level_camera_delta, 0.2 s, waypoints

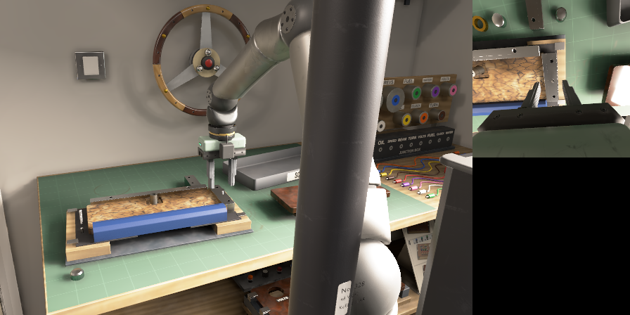R -29 391 943, 0 100 1, 92 0 38, 44. Base. Camera 1333, 1 32 95, 100 -2 0

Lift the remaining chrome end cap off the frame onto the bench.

R500501499499502500500 B500500500
